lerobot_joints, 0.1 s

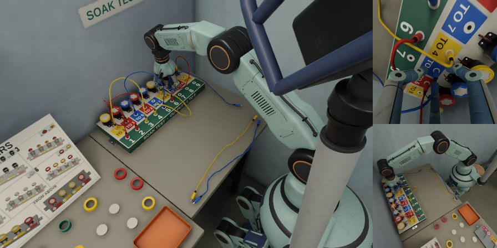R joints 6 43 59 -7 67 -3, 616 -105 61, 0 -14 -99, 100 0 0, 40, tips 0 -24 146, 29 17 148, -23 13 146. Torso joints 169. Base. Camera -1 489 781, 43 -49 -76, -77 -64 -3
{"j1.pos": 6.4, "j2.pos": 42.6, "j3.pos": 58.6, "j4.pos": -7.1, "j5.pos": 67.2, "j6.pos": -3.5, "grip.pos": 28, "thumb_x.pos": 0.0, "thumb_y.pos": -24.1, "thumb_z.pos": 146.2, "index_x.pos": 28.5, "index_y.pos": 17.2, "index_z.pos": 148.4, "middle_x.pos": -23.1, "middle_y.pos": 13.3, "middle_z.pos": 146.3, "t1.pos": 168.5, "forward.pos": 0.0, "left.pos": 0.0, "turn_left.pos": 0.0}

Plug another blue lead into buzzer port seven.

{"j1.pos": 8.3, "j2.pos": 41.7, "j3.pos": 56.9, "j4.pos": -1.8, "j5.pos": 69.8, "j6.pos": -7.4, "grip.pos": 27, "thumb_x.pos": 0.0, "thumb_y.pos": -23.9, "thumb_z.pos": 146.1, "index_x.pos": 24.5, "index_y.pos": 14.2, "index_z.pos": 146.4, "middle_x.pos": -23.3, "middle_y.pos": 14.1, "middle_z.pos": 145.9, "t1.pos": 168.5, "forward.pos": 0.1, "left.pos": 0.0, "turn_left.pos": 0.0}
